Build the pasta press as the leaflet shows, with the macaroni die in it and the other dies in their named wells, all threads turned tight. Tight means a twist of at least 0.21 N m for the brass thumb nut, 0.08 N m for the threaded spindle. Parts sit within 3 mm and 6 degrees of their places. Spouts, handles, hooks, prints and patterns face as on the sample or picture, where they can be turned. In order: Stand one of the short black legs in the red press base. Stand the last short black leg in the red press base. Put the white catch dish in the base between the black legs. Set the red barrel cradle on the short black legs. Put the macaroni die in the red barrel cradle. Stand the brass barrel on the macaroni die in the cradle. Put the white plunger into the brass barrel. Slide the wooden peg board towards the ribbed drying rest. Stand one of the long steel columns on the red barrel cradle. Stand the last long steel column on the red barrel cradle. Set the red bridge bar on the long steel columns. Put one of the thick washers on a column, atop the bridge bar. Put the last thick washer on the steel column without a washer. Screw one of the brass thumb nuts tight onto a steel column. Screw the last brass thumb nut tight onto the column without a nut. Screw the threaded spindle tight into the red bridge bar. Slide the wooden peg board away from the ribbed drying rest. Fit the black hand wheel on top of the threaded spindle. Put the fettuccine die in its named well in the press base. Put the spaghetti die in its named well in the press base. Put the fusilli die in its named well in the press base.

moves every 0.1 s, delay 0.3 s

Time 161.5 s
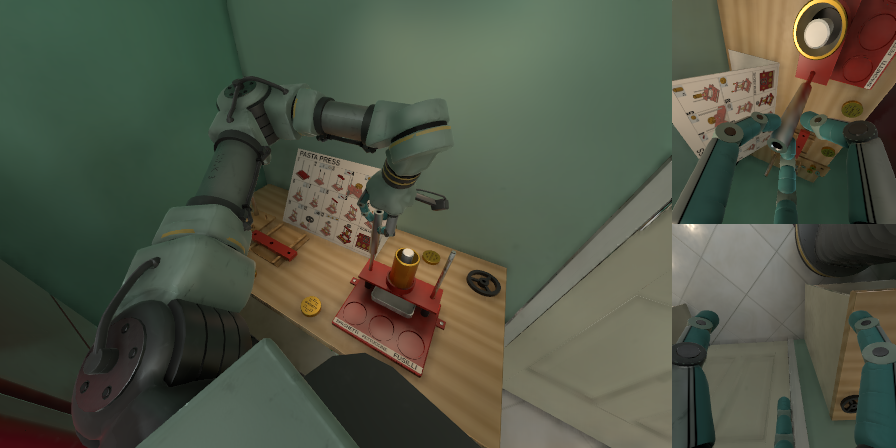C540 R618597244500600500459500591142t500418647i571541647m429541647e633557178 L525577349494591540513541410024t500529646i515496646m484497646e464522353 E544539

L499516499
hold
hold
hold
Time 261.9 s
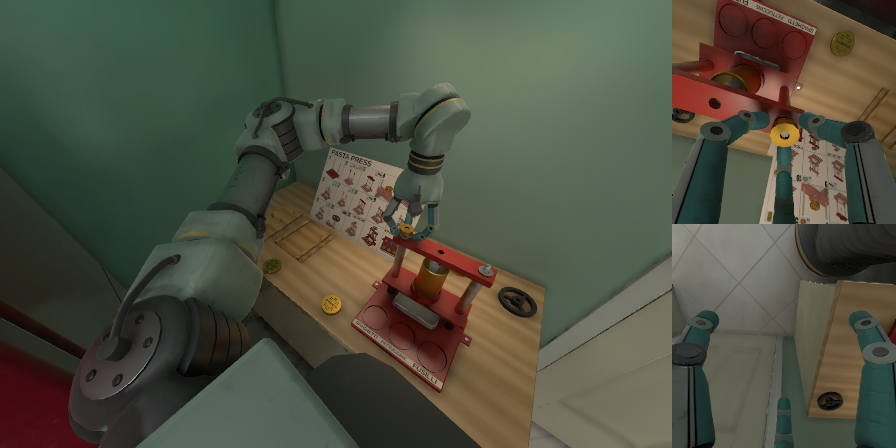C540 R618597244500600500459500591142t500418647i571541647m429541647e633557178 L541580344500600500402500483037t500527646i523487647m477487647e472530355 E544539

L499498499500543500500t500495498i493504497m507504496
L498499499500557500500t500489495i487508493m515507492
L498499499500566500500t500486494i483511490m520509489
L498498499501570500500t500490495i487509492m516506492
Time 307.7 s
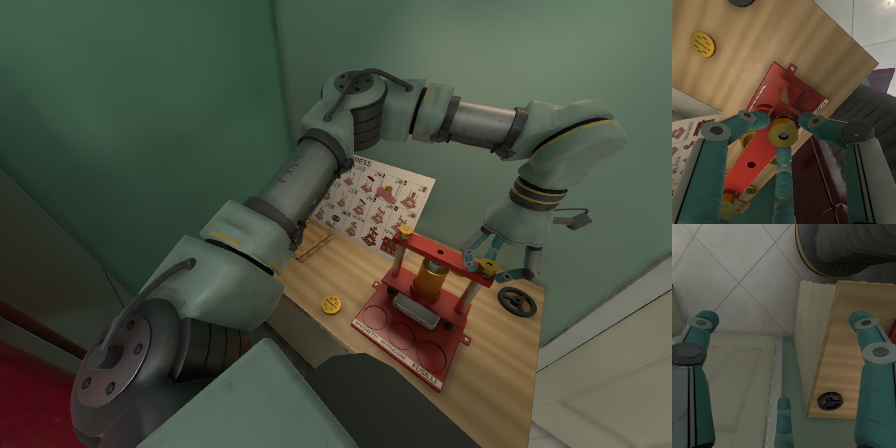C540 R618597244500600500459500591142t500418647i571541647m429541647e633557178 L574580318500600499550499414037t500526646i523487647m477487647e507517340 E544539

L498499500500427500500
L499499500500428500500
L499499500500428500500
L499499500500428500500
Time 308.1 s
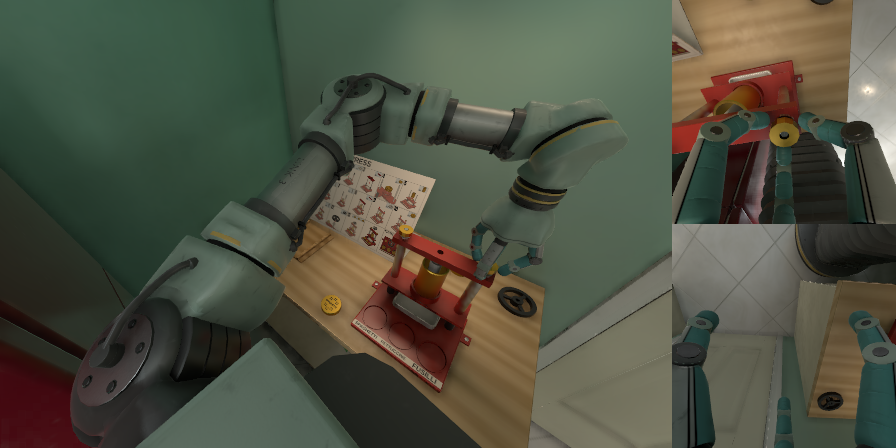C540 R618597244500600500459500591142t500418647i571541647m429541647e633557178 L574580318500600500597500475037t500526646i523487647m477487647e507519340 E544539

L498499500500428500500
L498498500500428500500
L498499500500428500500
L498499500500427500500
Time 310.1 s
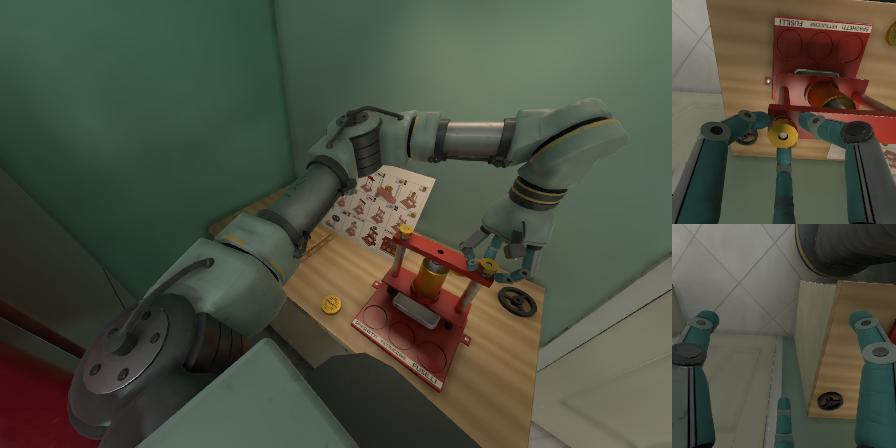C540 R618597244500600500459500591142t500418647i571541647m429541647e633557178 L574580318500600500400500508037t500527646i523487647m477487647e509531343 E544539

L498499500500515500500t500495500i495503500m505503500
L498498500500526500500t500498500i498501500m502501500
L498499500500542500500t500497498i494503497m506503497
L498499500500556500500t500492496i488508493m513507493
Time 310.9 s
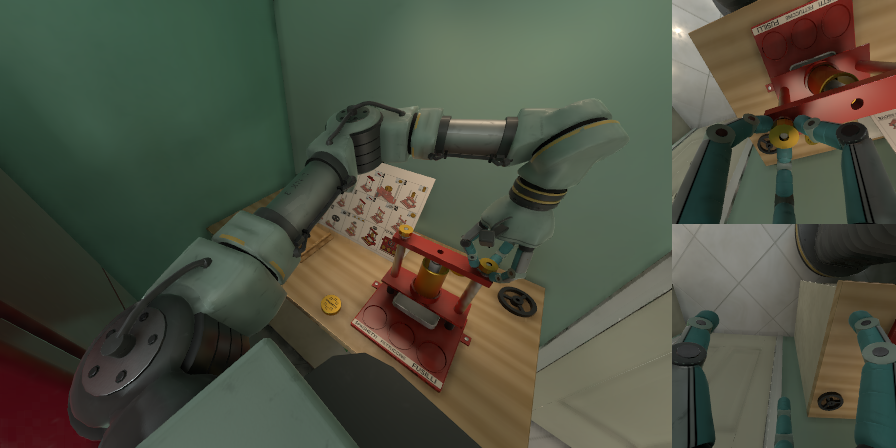C540 R618597244500600500459500591142t500418647i571541647m429541647e633557178 L574580318500600499416500555026t500521645i517488646m481490646e508529343 E544539

L499498500500572500500t500490496i486511492m516508492
L499498500500572500500t500488495i484512491m518509491
L499498500500572499500t500489496i486511492m515508493
L499498500500573499500t500491497i488510494m513507494
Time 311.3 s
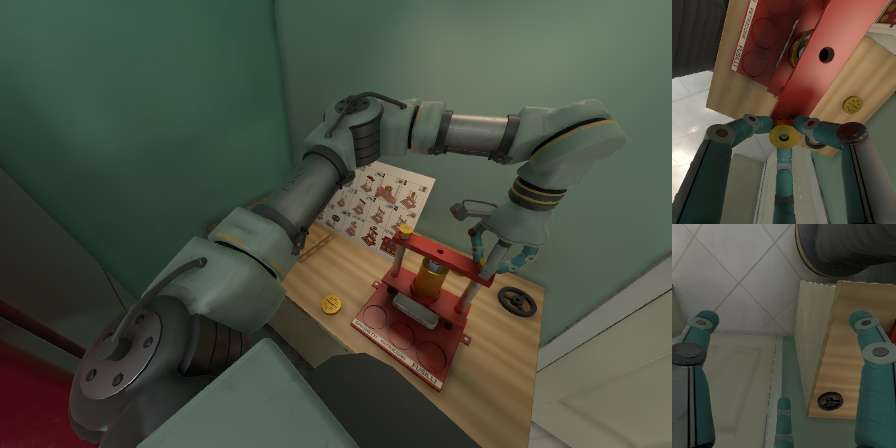C540 R617597244500600500459500591142t500418647i571541647m429541647e633557178 L574581318500600499479501598025t500520645i517488646m482490646e508526342 E544539

L499498500500573499500i488510493
L499498500500573500500t500491496
L499498500500572500500
L499498500500572500500
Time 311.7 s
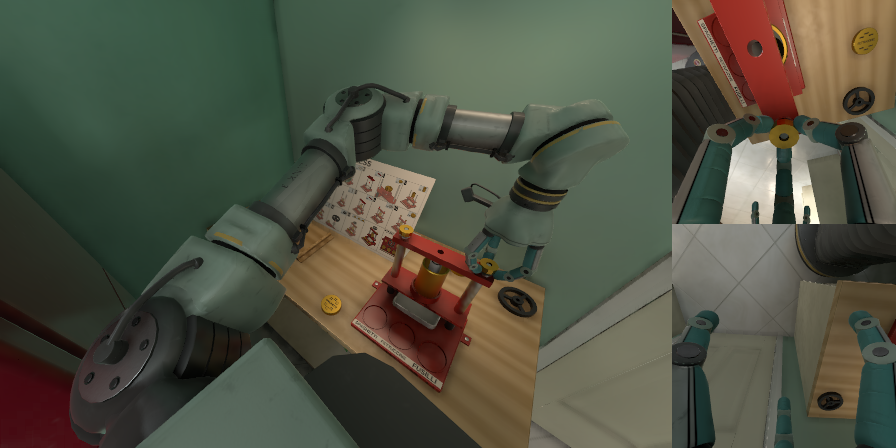C540 R618597244500600500459500591142t500418647i571541647m429541647e633557178 L574580318500600499555501584025t500520646i517488646m482490646e508522341 E544539

L499498500500572499500
L499498499500573499500t500490496i487511493m514508493
L499498499500573499500t500489495i485512491m516510491
L499498499500573500500t500487494i483513489m518511490
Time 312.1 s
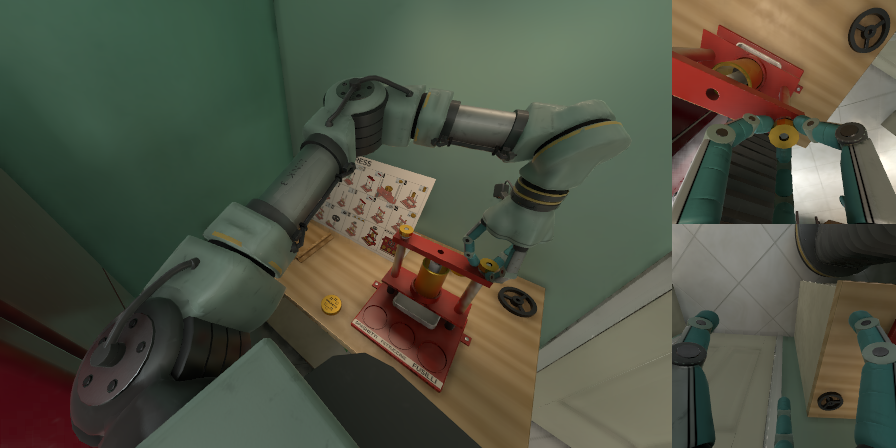C540 R618597244500600500459500591142t500418647i571541647m429541647e633557178 L574581318499600500598501521025t500520645i517488646m482490646e508520340 E544539

L499498499500573500500t500491496i488510493m513508493
L499498499500572500500t500490495i486512492m515509492
L499498499500572500500t500488494i484513490m517510490
L498498499500572500500t500486493i482514489m519511489
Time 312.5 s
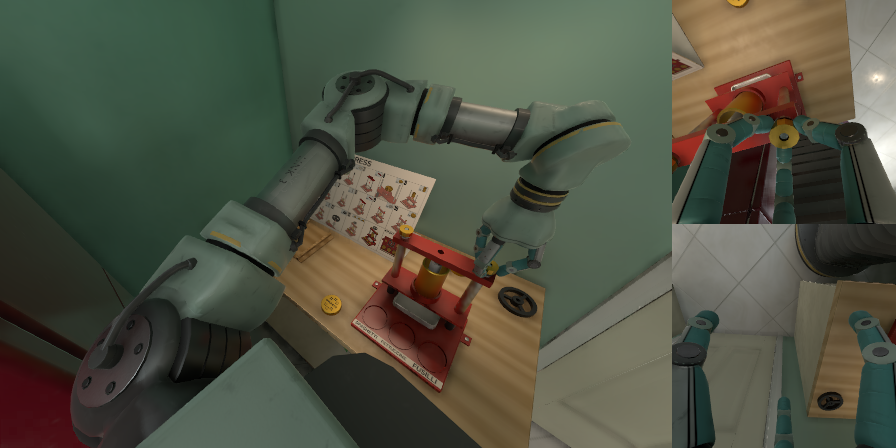C540 R618597244500600500459500591142t500418647i571541647m429541647e633557178 L574581318500600500583500445025t500520645i517489646m482490646e507517339 E544539

L498498499500573500500
L498498499500573500500
L498498499500573500500t500491496i489510493m513507493
L498498499500573500500
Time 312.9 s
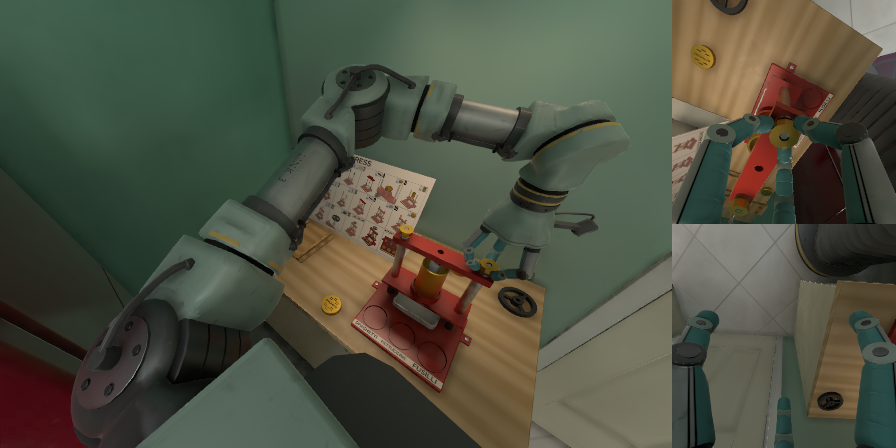C540 R618597244500600500459500591142t500418647i571541647m429541647e633557178 L574581318500600500520500402025t500520645i517489646m482490646e507516339 E544539

L498498499500572500500
L498498499500569500500m513507494
L498498499500551500500
hold
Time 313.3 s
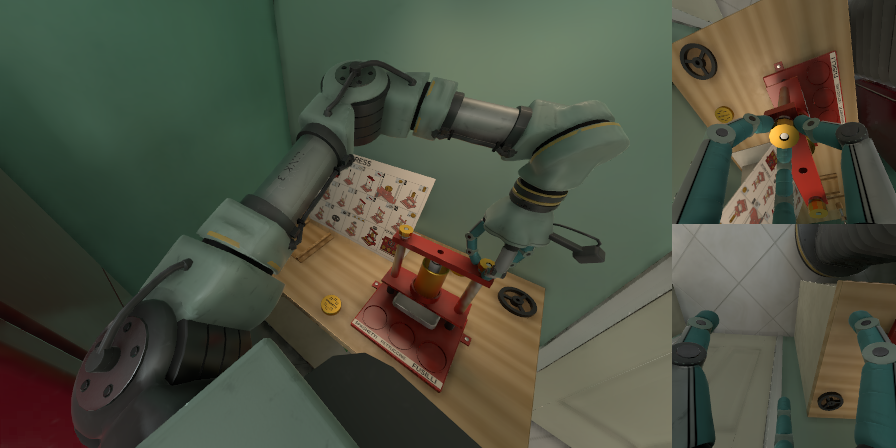C540 R618597244500600500459500591142t500418647i571541647m429541647e633557178 L574581318500600500444500417025t500520645i517489646m482490646e507515338 E544539

hold
Lt500490496i488511493m514508493
Lt500488495i486513491m516510491
Lt500486494i484514490m518511490
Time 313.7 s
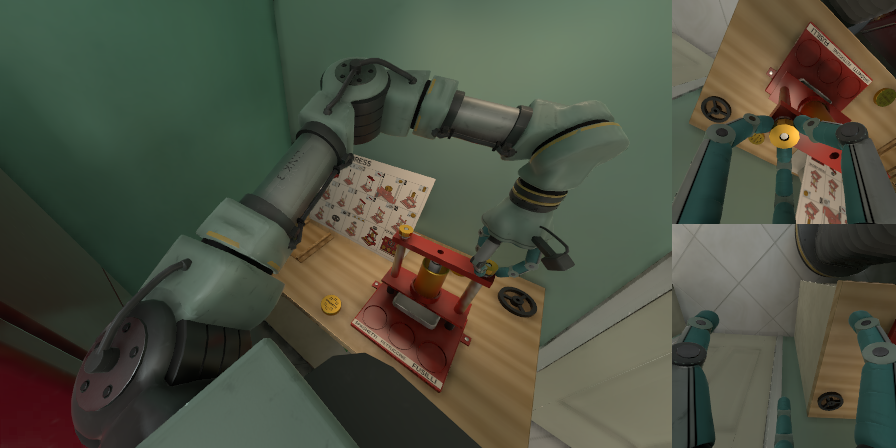C540 R618597244500600500459500591142t500418647i571541647m429541647e633557178 L574581318500600500410500457025t500520645i517489646m482490646e506514338 E544539

Lt500489495i487511492m514509492
L497498499500499500500t500496499i495504498m505503498
L497498499500496500500t500501500i501499500m499499500
L497498500500486500500t500502500i502499500m498499500
L498498500499473500500t500504500i503499500m497499500
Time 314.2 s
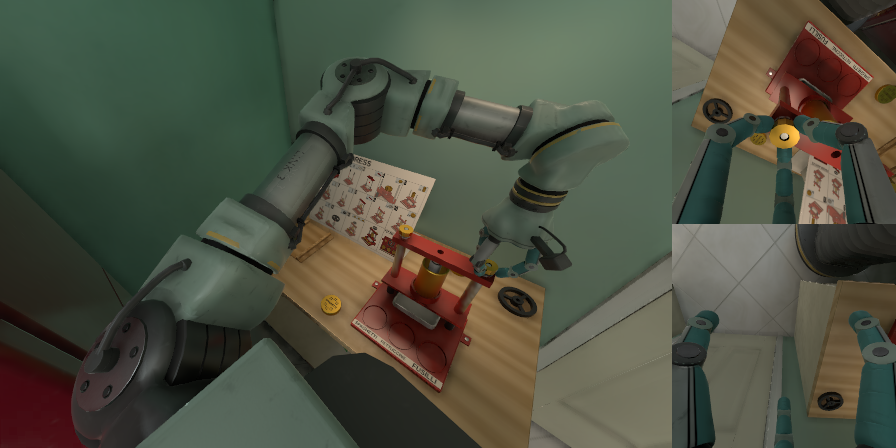C540 R618597244500600500459500591142t500418647i571541647m429541647e633557178 L574581318500600500409500458025t500520645i517489646m482490646e506514338 E544539

L498499500499456500500t500503500
L498499500500443500500t500501500
L498499501500434500500i501499500m499499500
L499499500500430500500t500501500i502499500m499499500
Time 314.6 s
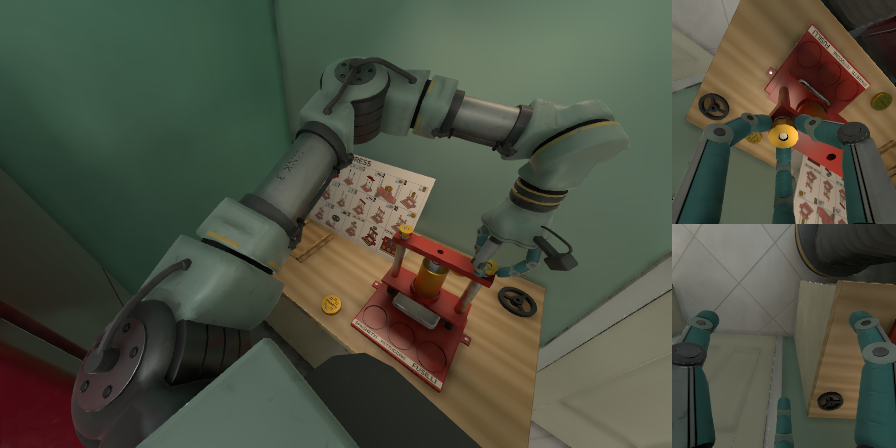C540 R618597244500600500459500591142t500418647i571541647m429541647e633557178 L574580318500600500415500448030t500523646i519487646m479488646e506514338 E544539

L499499500500429500500t500502501e502508503
L498499500500428500500
L498499500500428500500i501500500
L498499500500428500500t500501500m499499500
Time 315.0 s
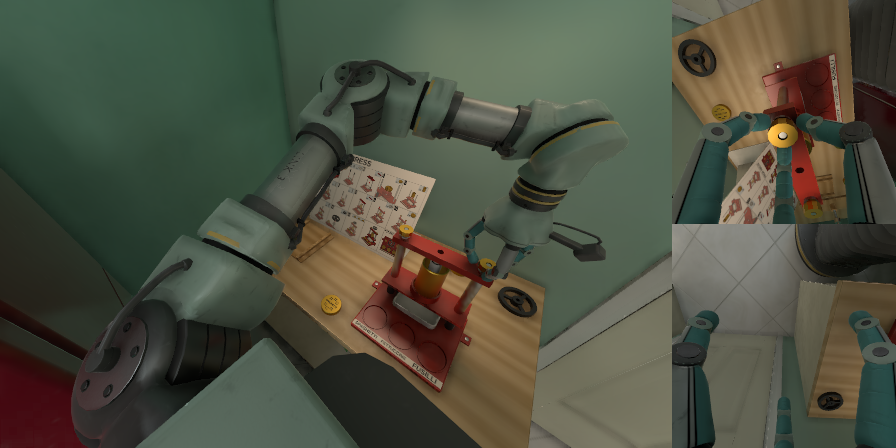C540 R618597244500600500459500591142t500418647i571541647m429541647e633557178 L574580318500600500465500406034t500524646i521487646m478488646e506515338 E544539

L498499500500428500500
L498499500500428500500
L499499500500428500500
L499498500500428500500
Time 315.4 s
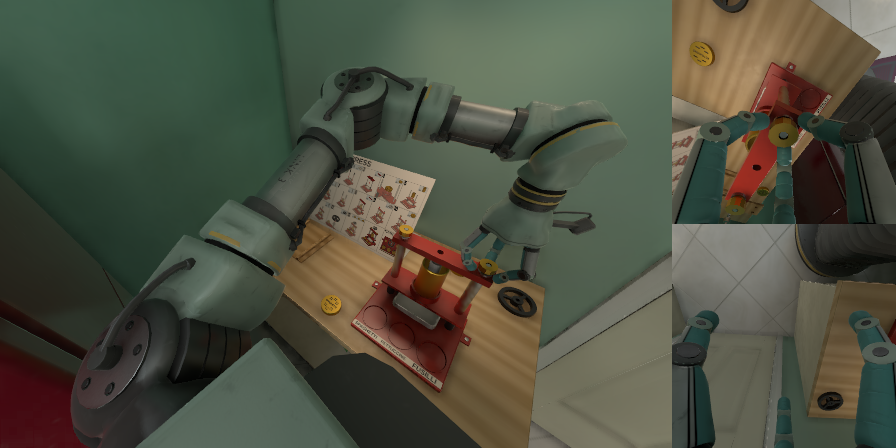C540 R618597244500600500459500591142t500418647i571541647m429541647e633557178 L574581318500600500541500409036t500526647i523486646m477487646e507517339 E544539

L499498500500428500500
L498498500500427500500
L498499500500427500500
L498499500500428500500
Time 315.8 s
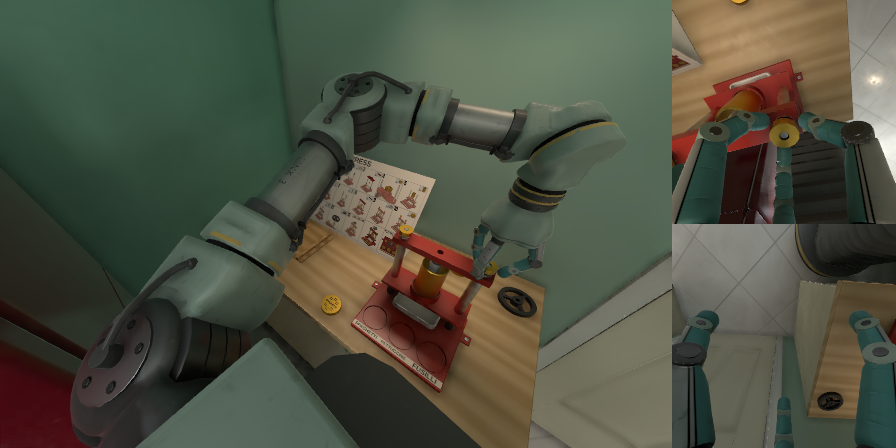C540 R618597244500600500459500591142t500418647i571541647m429541647e633557178 L574581318500600500593500465037t500527646i523486646m477487646e507518340 E544539

L498499499500428500500
L498499500500428500500
L499499500500428500500e505512502
L498499500500428500500
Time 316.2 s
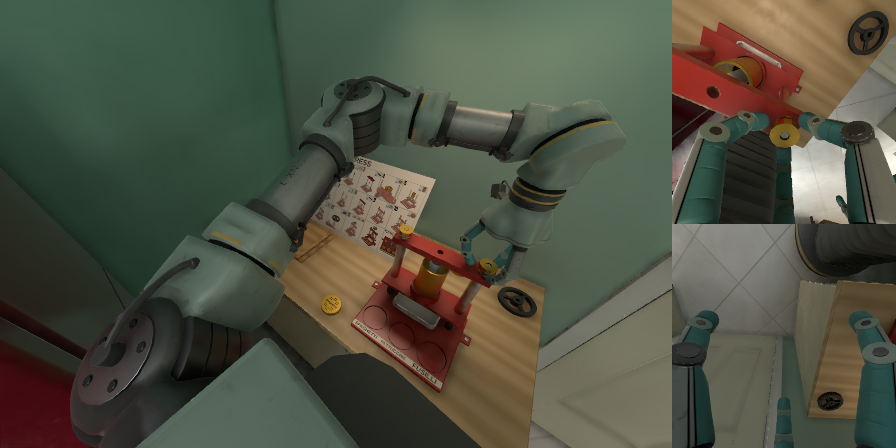C540 R618597244500600500459500591142t500418647i571541647m429541647e633557178 L574581318500600499591500542037t500527646i523486646m477487646e507520341 E544539

L499499500500428500500
L498499500500428500500
L498499499499428500500
L498499499499428500500
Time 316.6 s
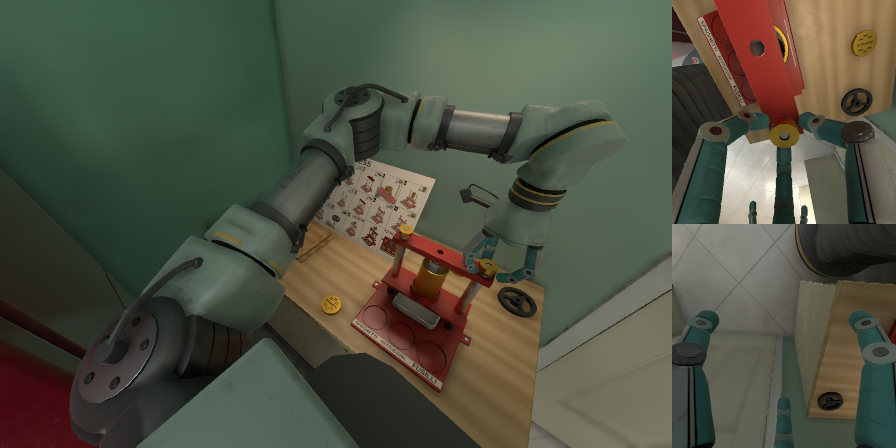C540 R618597244500600500459500591142t500418647i571541647m429541647e633557178 L574581318500600500535500594037t500527646i523486646m477486646e507523342 E544539

L498499499500428500500
L499499500500428501500
L499499500500428501500
L499498500500431500500
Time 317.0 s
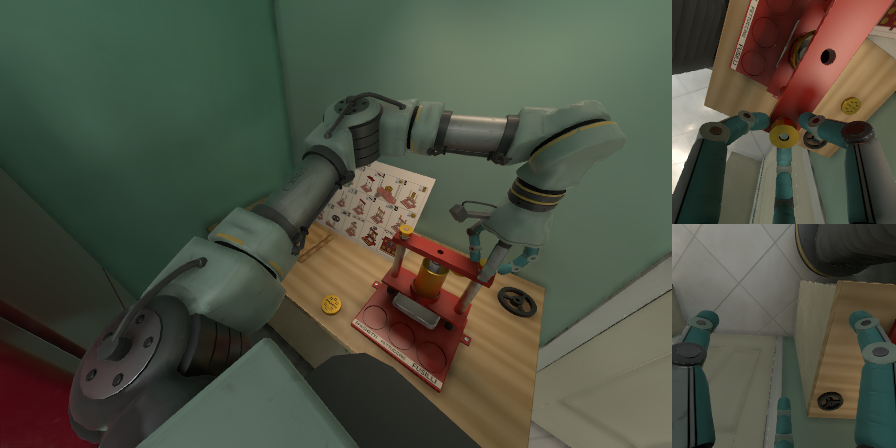C540 R618597244500600500459500591142t500418647i571541647m429541647e633557178 L574581318500600500458501591037t500527646i523486646m477486646e507526343 E544539

L498499500500449500500
hold
L498499500
hold
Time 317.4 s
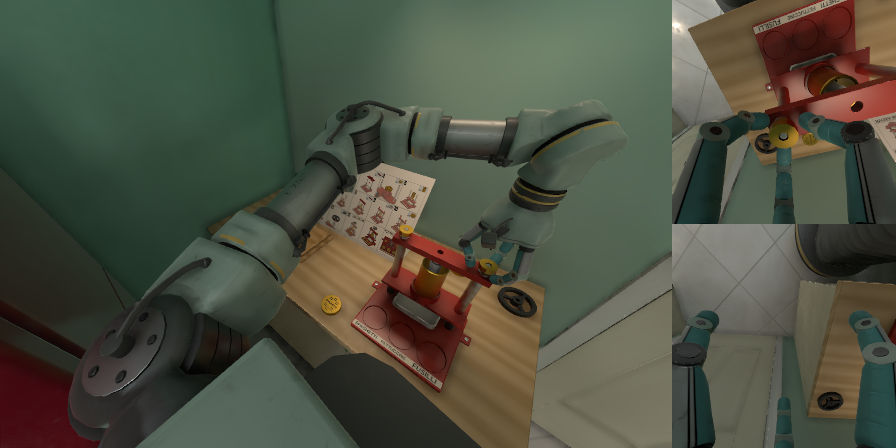C540 R618597244500600500459500591142t500418647i571541647m429541647e633557178 L574581318500600500406500535037t500527646i523486646m477486646e508529343 E544539

hold
hold
L499499500500502500500t500496500i497502500m503502500
L499499500500505500500m504502500
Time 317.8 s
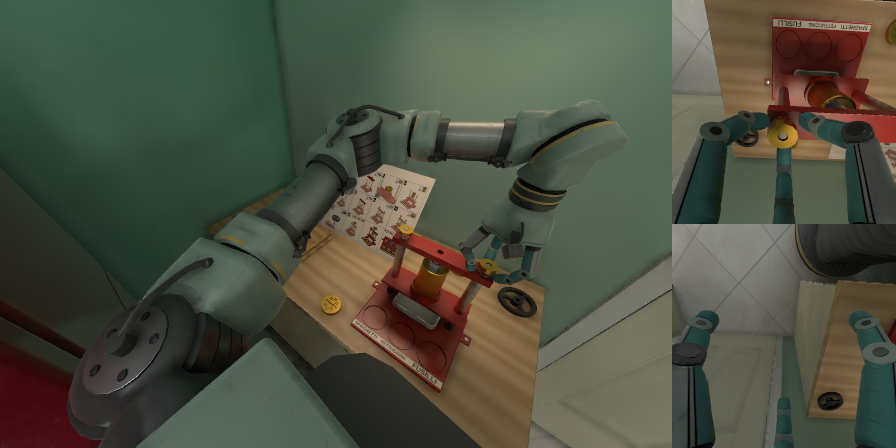C540 R618597244500600500459500591142t500418647i571541647m429541647e633557178 L574581318500600500401500510037t500527646i523486646m477486646e509531343 E544539

L498499500500515500500t500496500i496503500m504502500
L498498500500526499500t500496500i496503500m504502500
L498498500500542499500t500499499i498501499m502501499
L498499500500556500500t500494498i492505496m509505496
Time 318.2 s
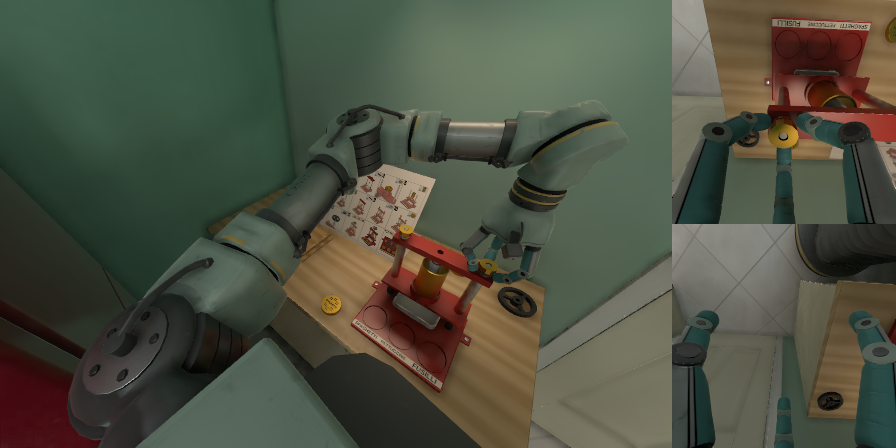C540 R618597244500600500459500591142t500418647i571541647m429541647e633557178 L574581318500600500401500513032t500523646i520488646m479488646e509530343 E544539

L498499500500565500500t500488494i485510491m516509491
L499499500500570500500t500486494i483513490m518510491
L499498500500571500500i483513489m518510490
L499498501500572499500t500488495i486512492m516509492
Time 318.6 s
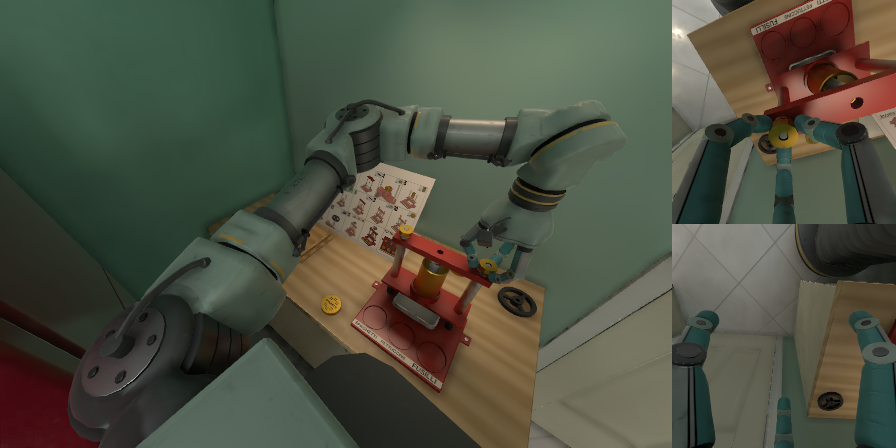C540 R618597244500600500459500591142t500418647i571541647m429541647e633557178 L574581318500600500417500556027t500521646i518487646m481489646e508529343 E544539

L499498501500572499500t500491496i489510494m512507494
L499498501500572499500
L499498500501572500500t500490496i488511493m513508494
L499498500501572500500t500488495i485513491m515509492
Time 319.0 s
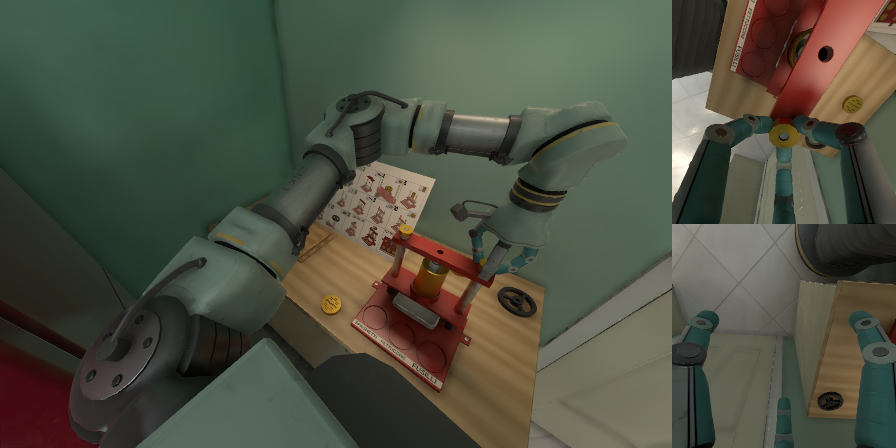C540 R618597244500600500459500591142t500418647i571541647m429541647e633557178 L574581318500600500480500598025t500520645i517488645m483490645e508525342 E544539

L499498500501572500500t500486494i483514490m517510491
L500498500500573499500t500485493i482514489m518511490
L500498500500573499500
L499498500500573500500t500486493i482515489
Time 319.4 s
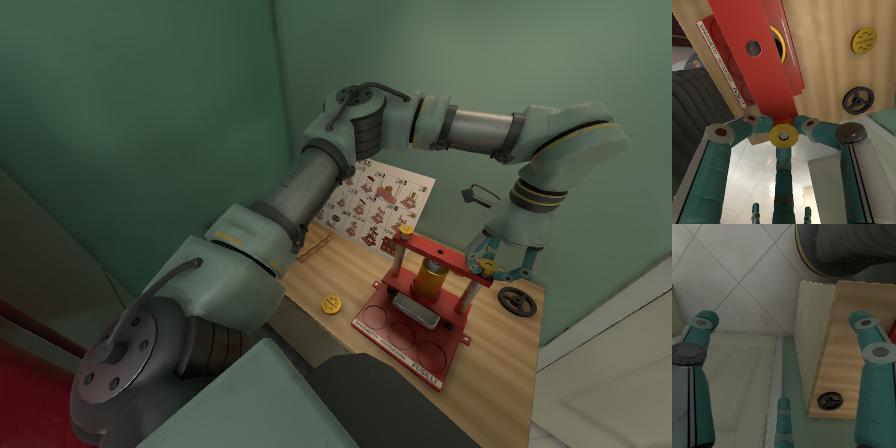C540 R618597244500600500459500591142t500418647i571541647m429541647e633557178 L574581318500600500555500583025t500520645i517488646m483490645e508522341 E544539

L499498500500572500500
L499498499500572500500
L500498499500572499500
L499498499500572499500
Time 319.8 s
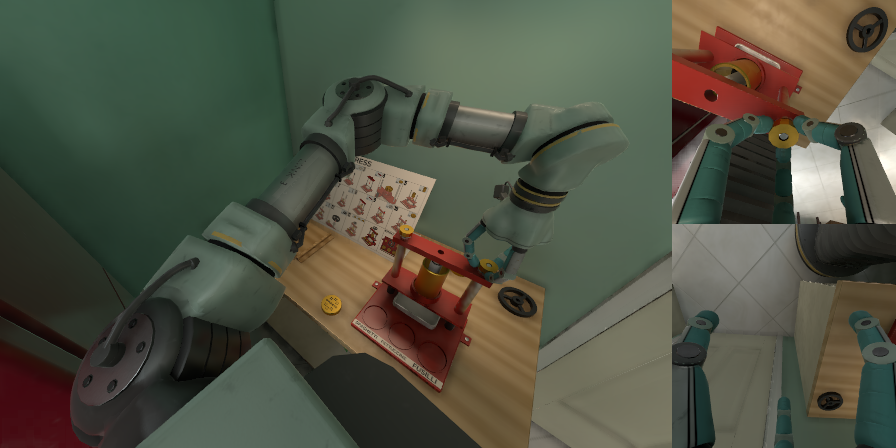C540 R618597244500600500459500591142t500418647i571541647m429541647e633557178 L574581318500600500598500519025t500520645i517488646m483490645e507519340 E544539

L499498499500572499500
L499498499500572499500
L499498499500573500500
L499498498500573500500i484515489
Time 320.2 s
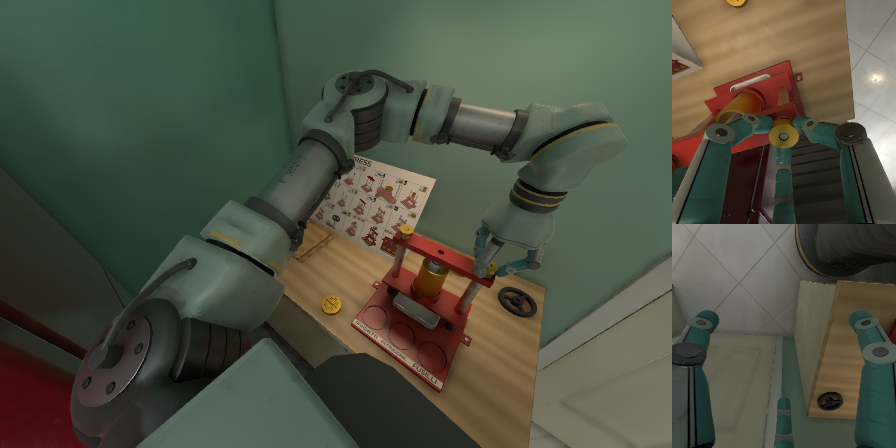C540 R618597244500600500459500591142t500418647i571541647m429541647e633557178 L574581318500600500583500445025t500520645i517488646m483490645e507518340 E544539

L499498498500573500500
L498498498500572499500
L498498498500572499500
L498498499500572500500
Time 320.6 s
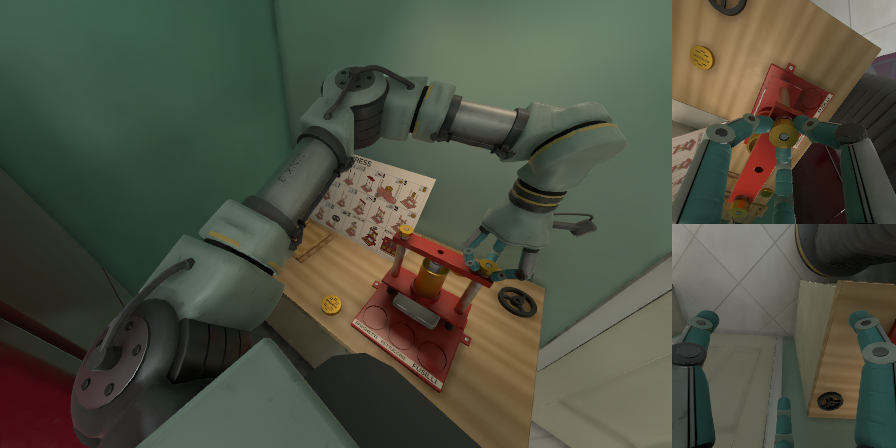C540 R618597244500600500459500591142t500418647i571541647m429541647e633557178 L574581318500600500519500402025t500520645i517489646m483490645e507516339 E544539

L498498499500573500500
L498498499500569500500
L498498499500551500500
hold
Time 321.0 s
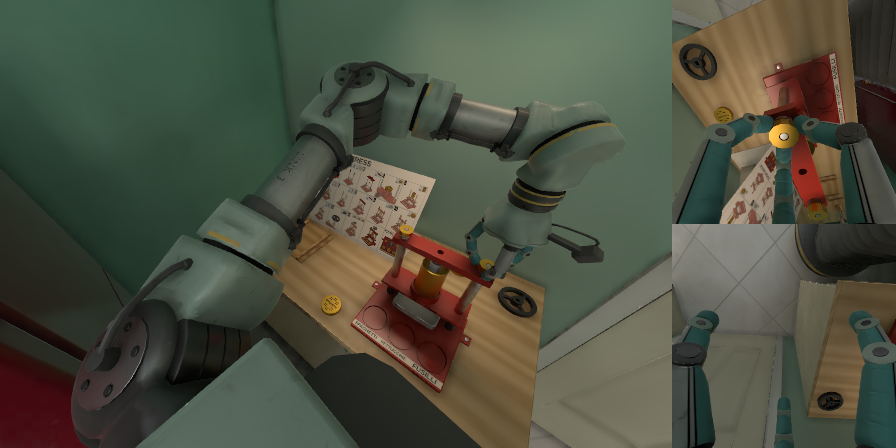C540 R618597244500600500459500591142t500418647i571541647m429541647e633557178 L574581318500600499444500417025t500520645i517489646m483490645e506515338 E544539

hold
hold
hold
Li484516489m517511490
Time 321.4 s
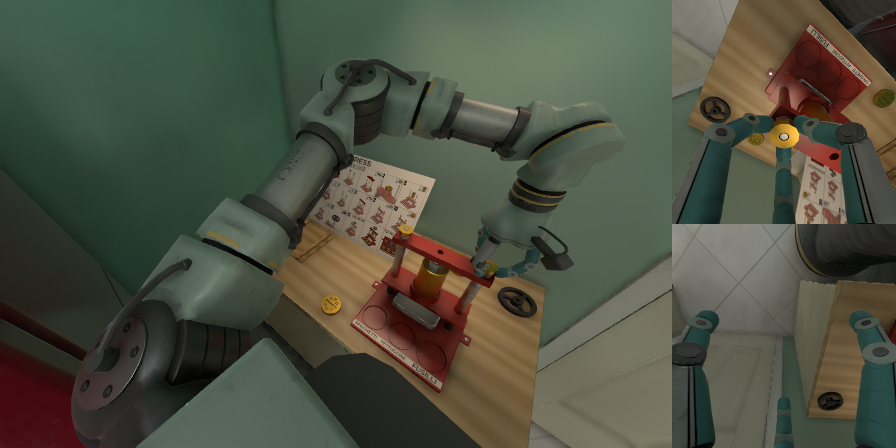C540 R618597244500600500459500591142t500418647i571541647m429541647e633557178 L574581318500600499410500456025t500520645i517489646m483490645e506514338 E544539

Lt500489495i487511492m513509493
L497498499500499499500t500496498i496504498m504503498
L497498499500495499500t500501500i500499500m499500500
L497498499500485500500t500502500i502499500m498499500
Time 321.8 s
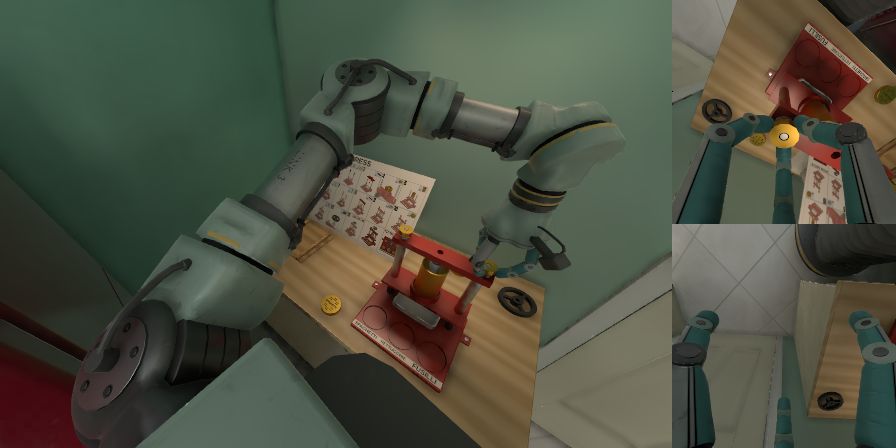C540 R618597244500600500459500591142t500418647i571541647m429541647e633557178 L574581318500600499409500458025t500520645i518489646m483490645e506514338 E544539

L498498499500473500500t500503500i503499500m498499500
L498499499500457500500
L498499500500443500500
L498499500500434500500m500501499
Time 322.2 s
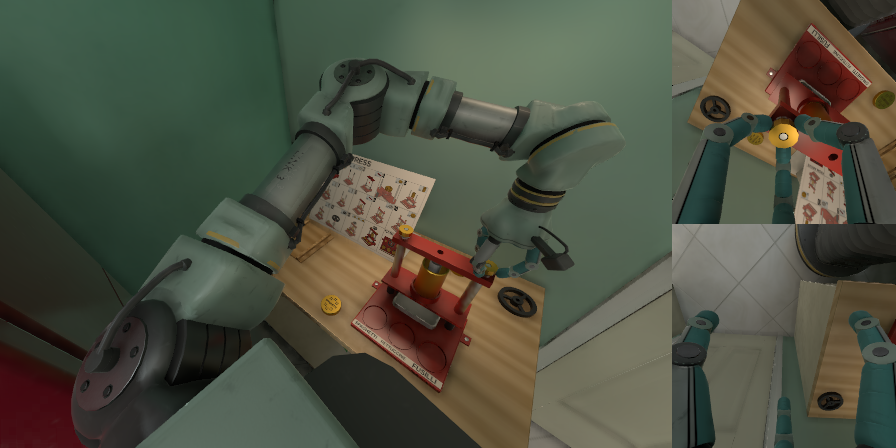C540 R618597244500600500459500591142t500418647i571541647m429541647e633557178 L574581318500600500413500451029t500522646i519487646m481488646e506514338 E544539

L498499500500430500500t500501500m499500500
L499499500500429500500t500502500i501500500m498499500
L499499500500428500500
L499499500500428500500t500501501m498499501e502509503
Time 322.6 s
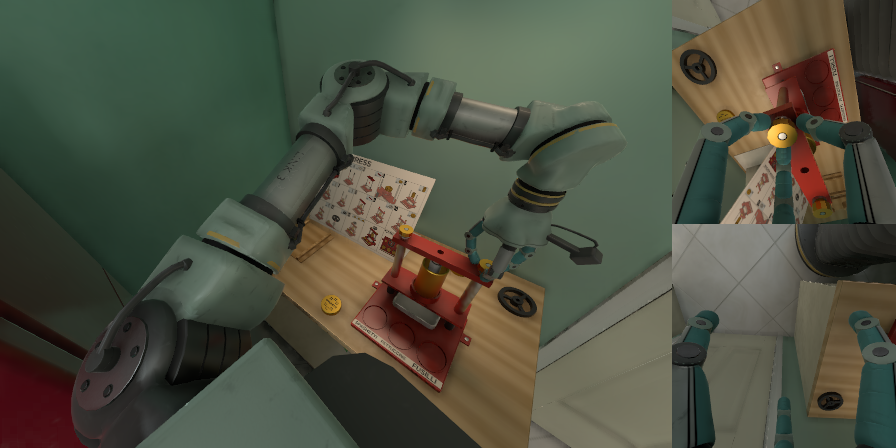C540 R618597244500600500459500591142t500418647i571541647m429541647e633557178 L574581318500600500456500410032t500524646i521487646m480488646e506515339 E544539

L498499500500428500500t500501501i501499501
L498499500500428499500
L498499500500428499500
L498499499500427500500i501500500
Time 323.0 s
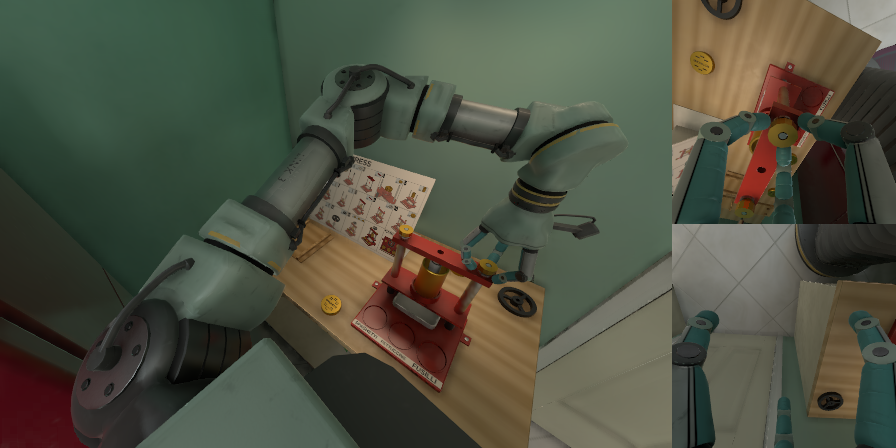C540 R618597244500600500459500591142t500418647i571541647m429541647e633557178 L574581317500600500532500405035t500526646i522487646m478487646e507516339 E544539

L498499500500427500500
L499498499500428500500
L498499500500428500500
L498499500500428499500
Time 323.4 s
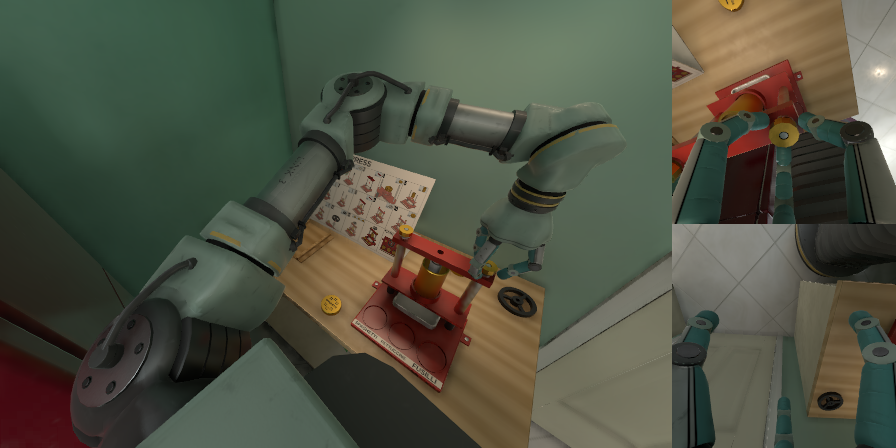C540 R618597244500600500459500591142t500418647i571541647m429541647e633557178 L574581318500600500590500456037t500526647i523486647m477487647e507518340 E544539

L498499500500428499500
L498499500500428500500
L499499500499428500500
L499499499499428500500
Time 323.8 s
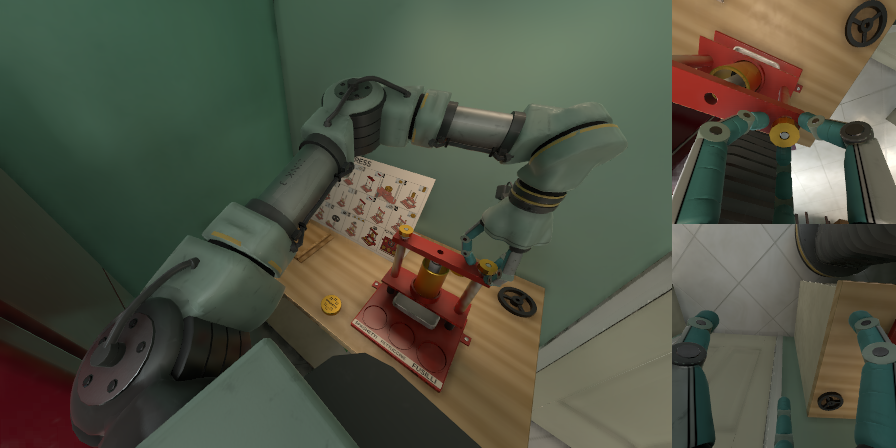C540 R618597244500600500459500591142t500418647i571541647m429541647e633557178 L574581318500600500594500533037t500526647i523486647m477487647e507520341 E544539

L499499499500427500500
L498499500500427500500
L498498500500428500500
L498498500500428499500
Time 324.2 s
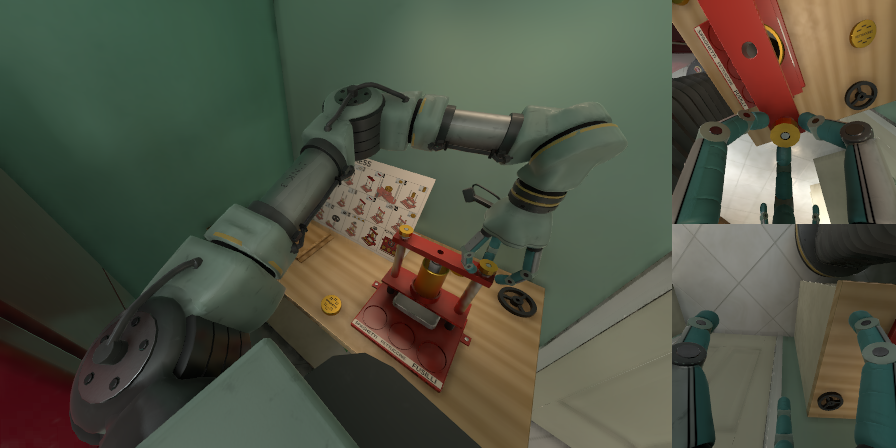C540 R618597244500600500459500591142t500418647i571541647m429541647e633557178 L574581317500600500544500590037t500526647i523486647m477487647e507522341 E544539

L498499500500428499500
L499499500500428500500e503515503
L499499500499428500500
L499499499499428500500
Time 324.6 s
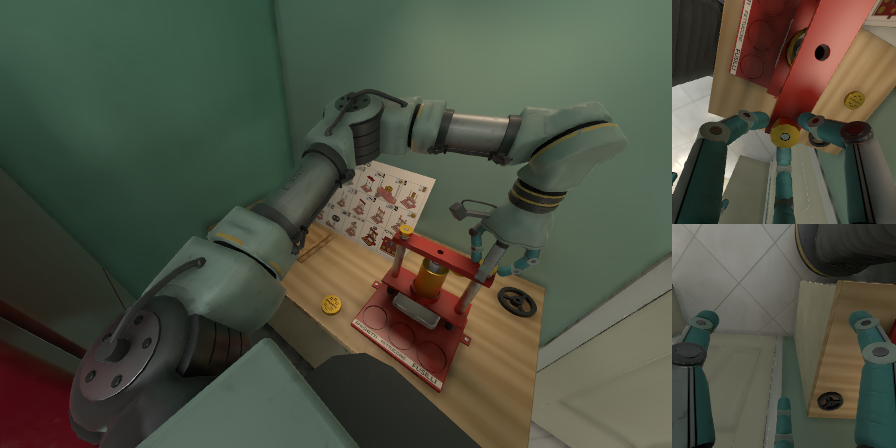C540 R618597244500600500459500591142t500418647i571541647m429541647e633557178 L574581318500600500467500594037t500526647i523486647m477487647e507524342 E544539

L498499499500431500500
L498499500500449500500
hold
hold
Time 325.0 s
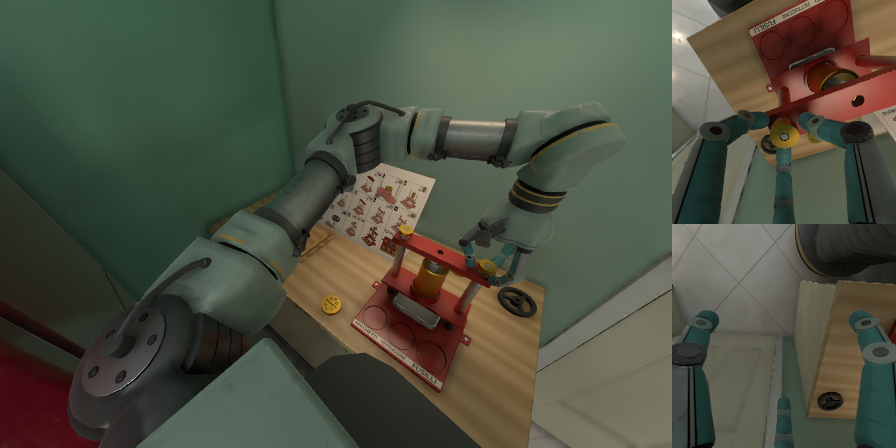C540 R618597244500600500459500591142t500418647i571541647m429541647e633557178 L574581318500600500410500543037t500526647i523486647m477487647e508529343 E544539

hold
hold
hold
L498499499500502500500t500496500i496502500m504502500
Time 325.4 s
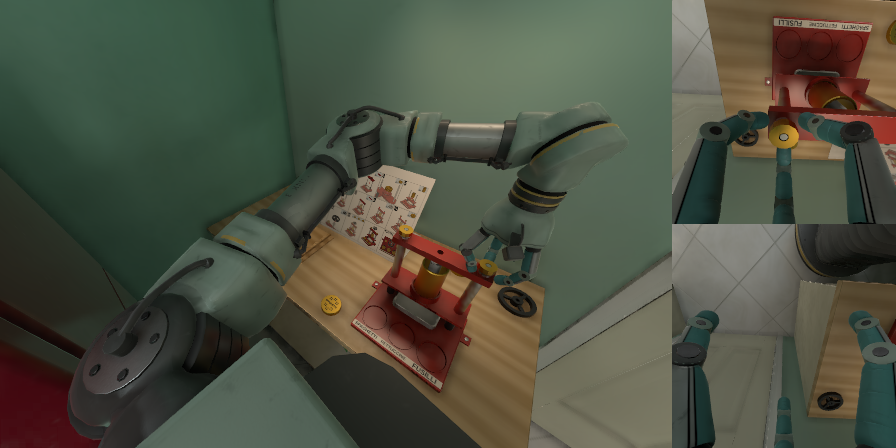C540 R618597244500600500459500591142t500418647i571541647m429541647e633557178 L574581318500600500400500510037t500526647i523486647m477487647e509531343 E544539

L498499499500505500500t500495500i495503500m504503500
L498499500500515500500t500495500m504503500
L498499500500526500500t500495500i495503500m500501500
L498499500500542500500t500495498i493504497m508504497
L498499500500555500500t500488494i483510490m519510490
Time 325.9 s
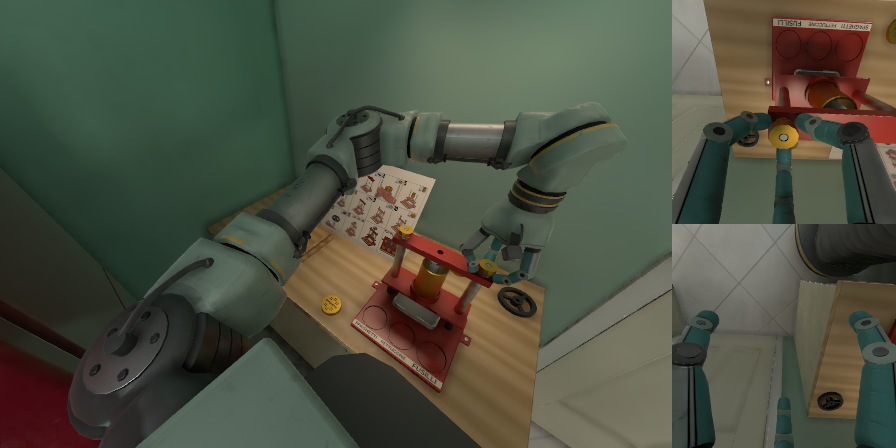C540 R618597244500600500459500591142t500418647i571541647m429541647e633557178 L574581317500600500401500512031t500523647i520488647m479488647e509531343 E544539

L498499500500564500500t500481490i476515484m528514484
L499498500500568500500t500483491i479514486m525513485
L498498501500570500500i479515486m525513485
L499498501500570499500t500483491
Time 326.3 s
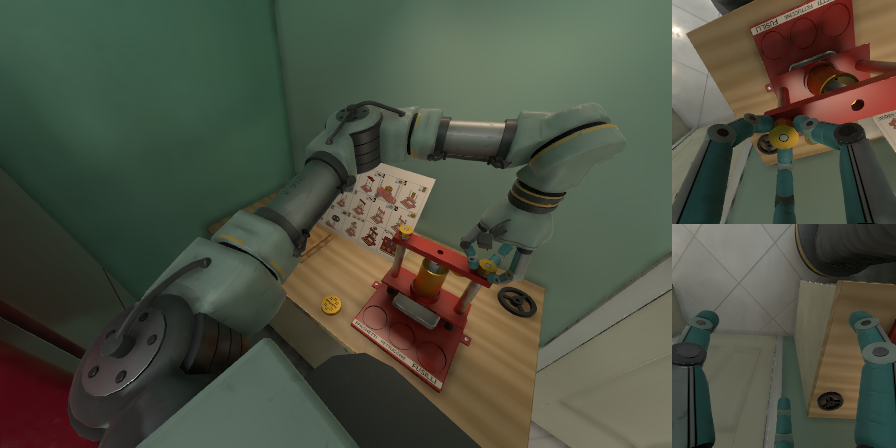C540 R618597244500600500459500591142t500418647i571541647m429541647e633557178 L574581318500600500416500555025t500520646i517489646m480490646e508529343 E544539

L499498501500570499500t500482491m525513485
L499498501500569500500i478515485
L499498500500563500500
L499498500500555500500
